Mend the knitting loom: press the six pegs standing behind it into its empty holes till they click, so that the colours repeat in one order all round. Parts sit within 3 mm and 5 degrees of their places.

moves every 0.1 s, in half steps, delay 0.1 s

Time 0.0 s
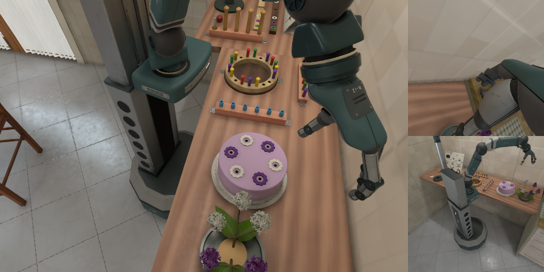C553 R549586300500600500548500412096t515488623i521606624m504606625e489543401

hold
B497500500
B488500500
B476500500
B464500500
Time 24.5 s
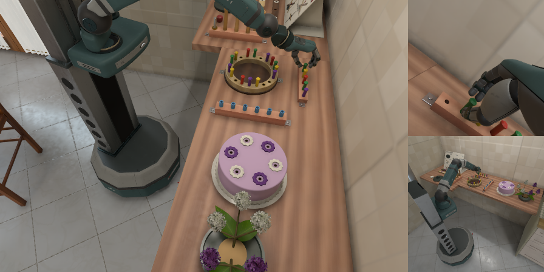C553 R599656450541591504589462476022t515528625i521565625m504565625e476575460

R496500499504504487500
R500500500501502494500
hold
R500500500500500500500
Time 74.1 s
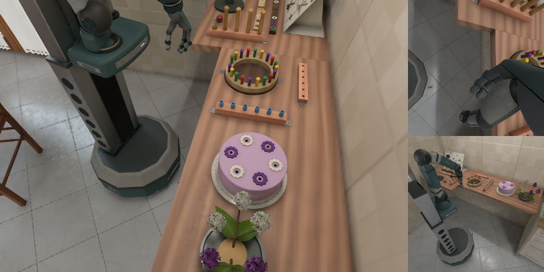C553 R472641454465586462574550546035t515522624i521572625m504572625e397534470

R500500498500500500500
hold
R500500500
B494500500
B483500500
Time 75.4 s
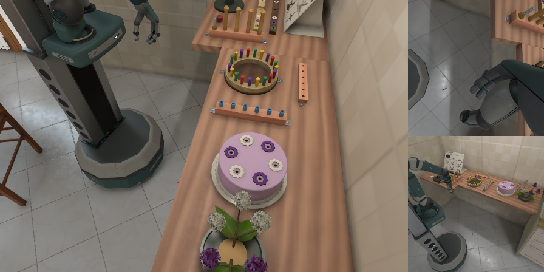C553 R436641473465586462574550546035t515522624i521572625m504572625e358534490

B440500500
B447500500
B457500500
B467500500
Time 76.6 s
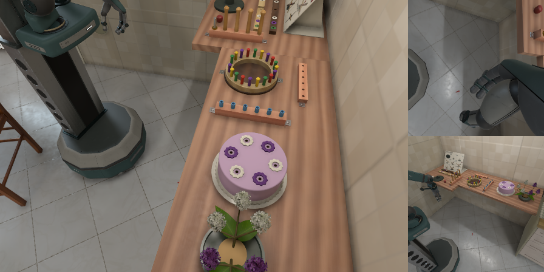C553 R408641487465586462574550546035t515522624i521572625m504572625e333534503

R500502500
R500506500e500506500
R500514500e500514500
R500520500e498522500
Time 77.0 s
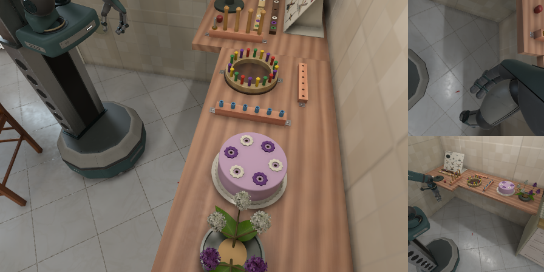C553 R408642487465586462574550546035t515522624i521572625m504572625e333534503

R500526500e498528500
R500532500e498534500
R500540500e500540500
R500544500e502542500
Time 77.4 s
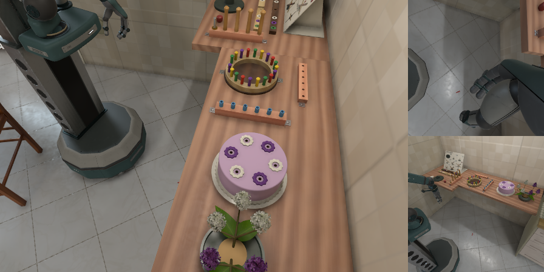C553 R408648487465586462574550546035t515522624i521572625m504572625e333542503

R500550500e504542499
R500550500e504542499
R500548500e502542500
R500546500e502542500
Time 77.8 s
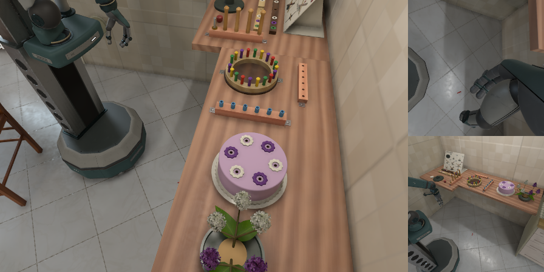C553 R408657487465586462574550546035t515522624i521572625m504572625e334549503

R500542500e500542500
R500542500e500542500
R500538500e498542500
R500542500e500542500
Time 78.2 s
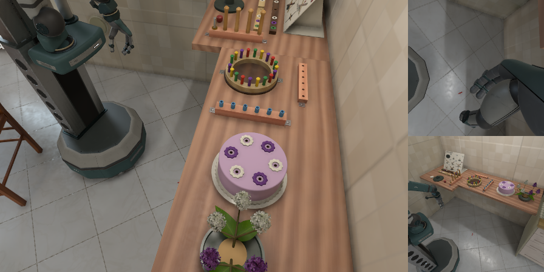C553 R408668487465586462574550546035t515522624i521572625m504572625e334560503

R500540500e498542500
R500542500e500542500
R500540500e500542500
R500542500e500542500
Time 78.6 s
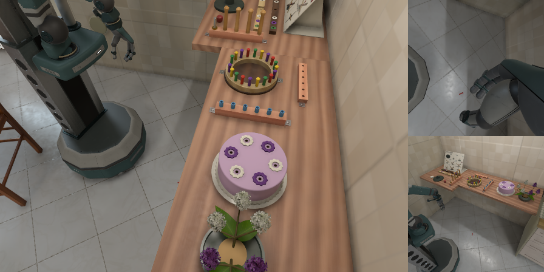C553 R408676487465586462574550546035t515522624i521572625m504572625e334569503

R500540500e498542500
R500540500e498542500
R500544500e500542500
R500544500e500542500
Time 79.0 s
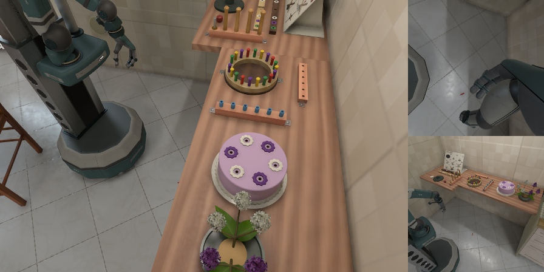C553 R408685487465586462574550546035t515522624i521572625m504572625e334578503

R500542500e500542500
R500540500e498542500
R500540500e498542500
R500540500e498544500
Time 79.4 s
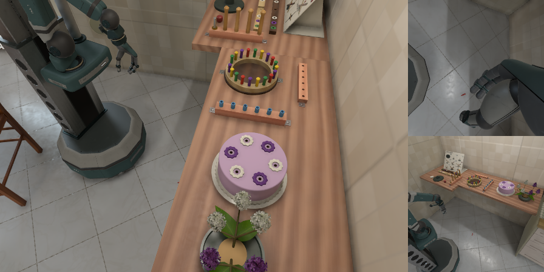C553 R408693487465586462574550546035t515522624i521572625m504572625e334584503

R500544500e500544500
R500544500e500544500
R500546500e502544500
R500542500e500544500
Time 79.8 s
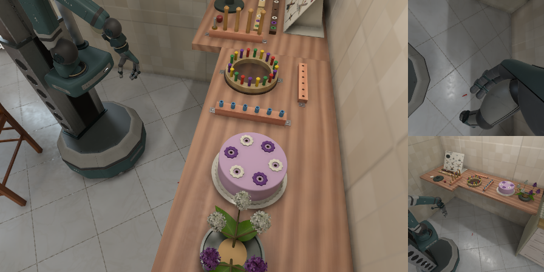C553 R408703487465586462574550546035t515522624i521572625m504572625e334596503

R500542500e500544500
R500544500e500544500
R500546500e500544500
R500544500e500544500
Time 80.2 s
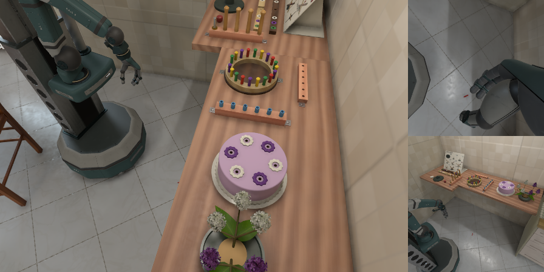C553 R408711487465586462574550546035t515522624i521572625m504572625e334603503

R500542498e498544500
R500542500e498544500
R500544500e500544500
R500544500e500542500
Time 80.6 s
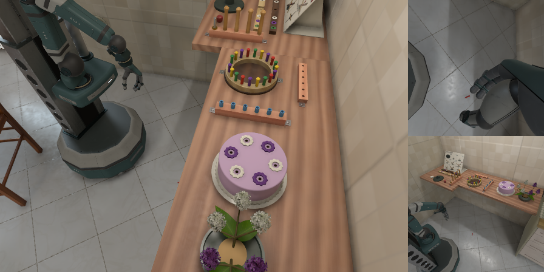C553 R408722487465586462574550546035t515522624i521572625m504572625e334614503

R500542500e500544500
R500542500e500544500
R500544500e500544500
R500544500e500544500
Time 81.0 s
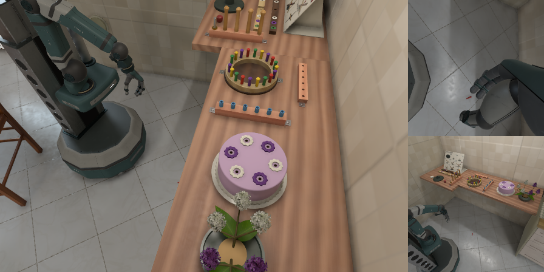C553 R408731487465586462574550546035t515522624i521572625m504572625e334623503

R500540500e498544502
R500534500e494544501
R498526500e492538501
R498520500e496526501
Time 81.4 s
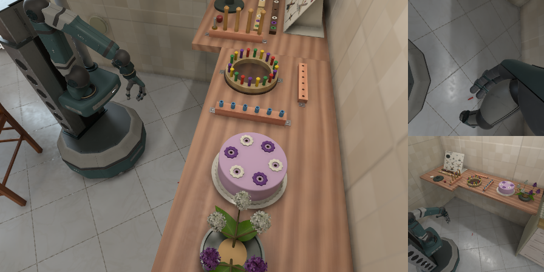C553 R408739487465586462574550546035t515522624i521572625m504572625e333632503

R500514500e500514500
Re502506500
hold
hold
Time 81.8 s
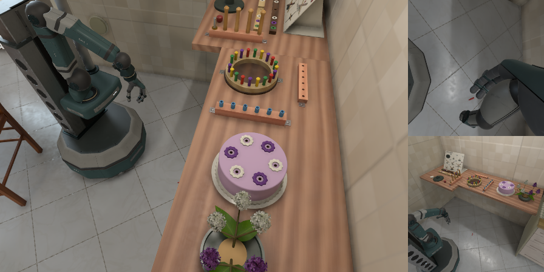C553 R408741487465586462574550546035t515522624i521572625m504572625e333634503

Ri500501500
Rt500494501i499508502m500493497
Rt500483502i497519502m500479482
Rt500473500i495526500m501475465
Rt500473497i495524496m502481459
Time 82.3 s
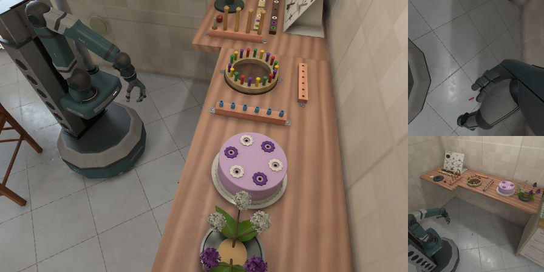C553 R408741487465586462574550546050t515506626i518591627m505551606e333634503

hold
Rt500491498m501498485
Rm500500493
hold
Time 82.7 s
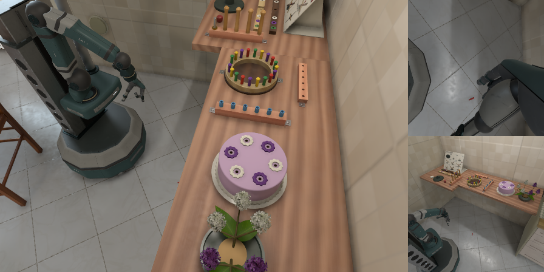C553 R408741487465586462574550546069t515488623i515601625m506543577e333634503

hold
R505514495500502500500t500509501i500492500
R512528488500504500500t500512501i500489500
R522546480500512498500t500515501
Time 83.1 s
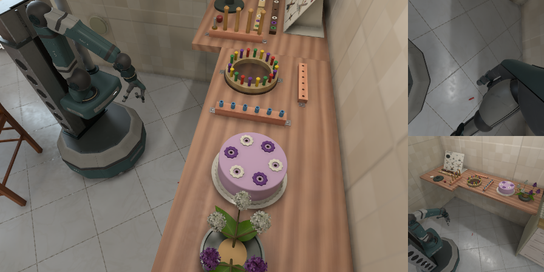C553 R409744486465586463574550545058t515495624i515593626m506544574e336634502

R527556474501522494500t500513500i500490499
R527560472502530490500t500513500i500488500
R525556472503534486500t500513500i500487500
R525554472503536486500t500512500i500488500
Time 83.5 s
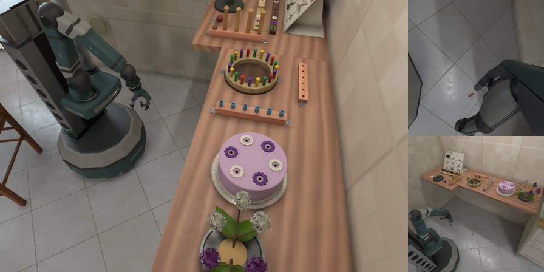C553 R415755481463588471584545530035t515511624i515580625m506544574e349634499

R525554472503536484500t500510500i500488500
R525554472503536484500t500509500i500495500
R525554472503536484500t500509500i500495500
R525556472505536485500t500499500
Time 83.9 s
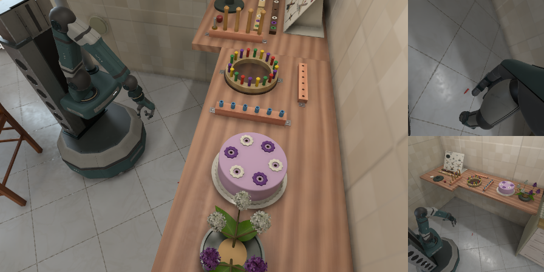C553 R419766476465592482592537510020t515522624i515570625m506544574e358636496

R524556470505536485500t501503499i501491499m500500498
R524558470505534483500t500502500i500498500m501500500
R525558472505534483500t500508499i500495499m500500499
R525558472505534483500t500501500i499500500m500500501
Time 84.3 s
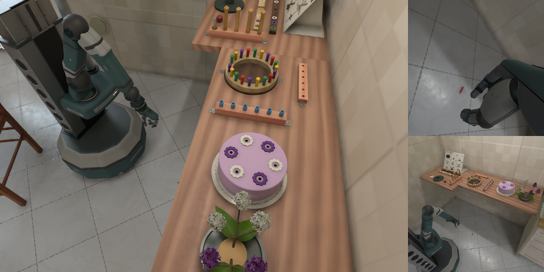C553 R425778471472596493596526487014t515526624i516565625m507544573e371641490

R524558470505534483500t499500500i500502500
R524560470508534481500t500498501i500503501
R523560472508534481500
R523560472508534481500
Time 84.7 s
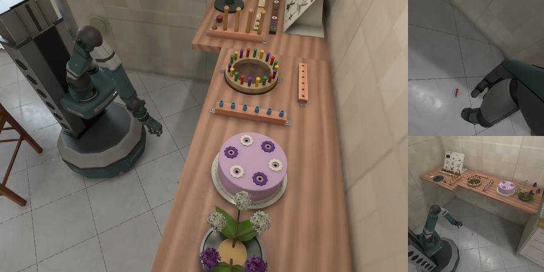C553 R431790465484599504592516464014t515526624i516566625m506544574e384649483

R524562470508532481500
R524564470508532479500
R523564472508532479500
R524564470510532479500
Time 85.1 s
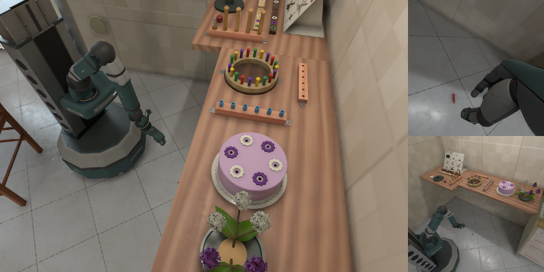C553 R437805459502599513581506442014t515526625i516567626m506544574e398665473

R524564470510532479500
R522564469510530477500
R523566472510530477500
R524566470510530477500
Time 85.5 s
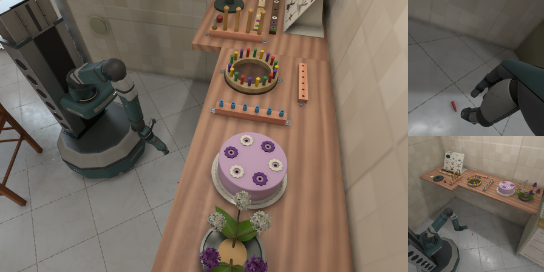C553 R443818454520596518566500425014t515526625i516567626m506544574e406681466

R524568470513530476500
R523568472513528476500
R523570472513526476500
R523572472513526474500
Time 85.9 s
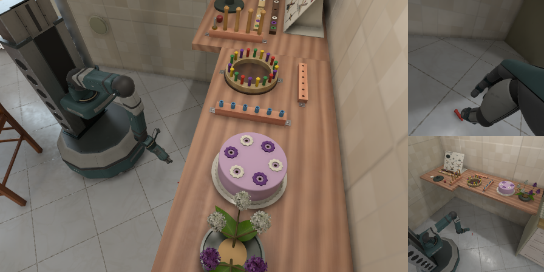C553 R449831449538590521551498414014t515526625i516567626m506544574e410695462

R522572471513526474500
R522574471513524476500
R523578472512522478500
R527588472509514485500
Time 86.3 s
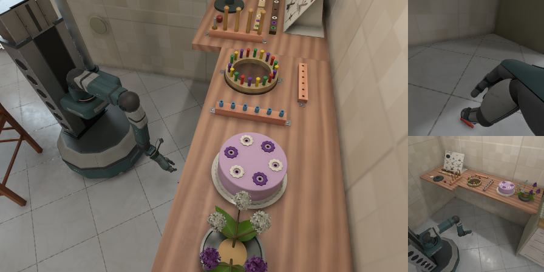C553 R455846443557580521535499406014t515526625i516567626m506544574e412716458

R530598471
R527598474
R520592479
R513576484
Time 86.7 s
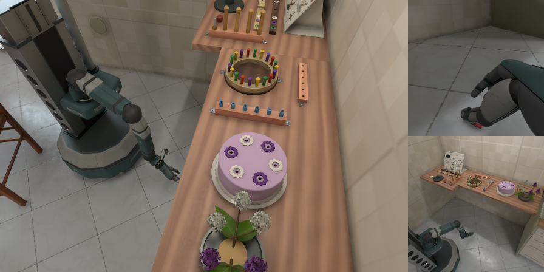C553 R461868438561576520531501405014t515526625i516567626m506544574e409742459

R508560489
R503540492
R501524496
R501510496
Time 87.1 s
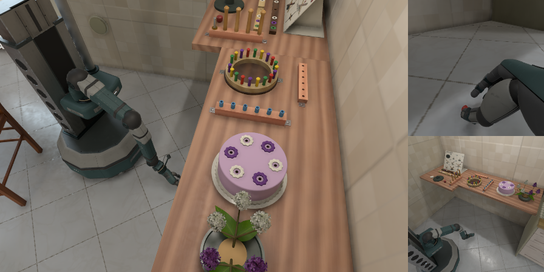C553 R463877437561577520531500405014t515526625i516567626m506544574e406752461

R500504498500500500500
hold
hold
R498506500
R500514500
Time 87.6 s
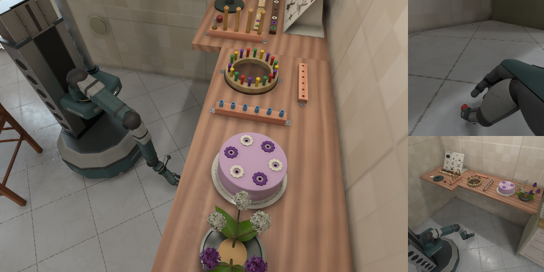C553 R463878436561577520531500405014t515526625i516567626m506544574e406753461

R500522502
R500526502
R500522502
R500514500
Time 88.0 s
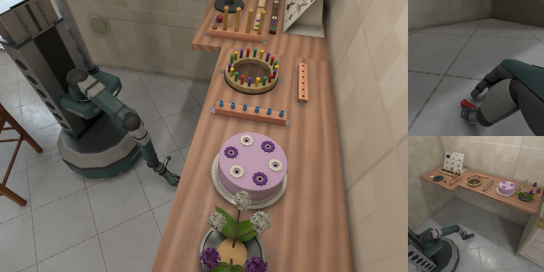C553 R463882437561577520531500405014t515526625i516567626m506544574e404758462

hold
Rt499500500i499500500
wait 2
Rt499506500i500494500
hold
Ri501493500
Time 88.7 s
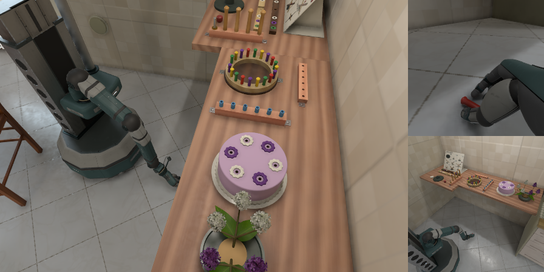C553 R463883437561576520531500405013t515527625i515567626m506544574e403759463

Rt500507499i501491499
Rt499506499i500491499
Rt499506500i500490499
Ri501491499
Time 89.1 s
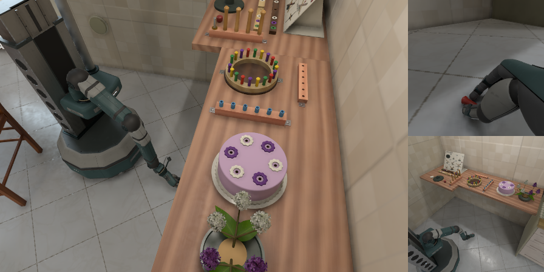C553 R463883436562576520531500405004t516534624i516561627m506544574e403759462

Rt500500499
Rt500504498i501491497m500500499
Rt500507497i502487495m500500497
Rt501511497i502486495
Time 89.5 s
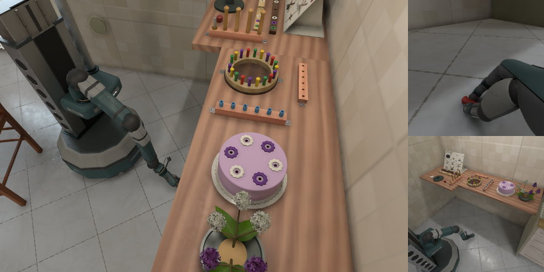C553 R463883436562576520531500405000t515535624i516558627m506544574e403760462

Rm500500497
Rm500500497
Rt500509497m500500497
Rm500500497
hold
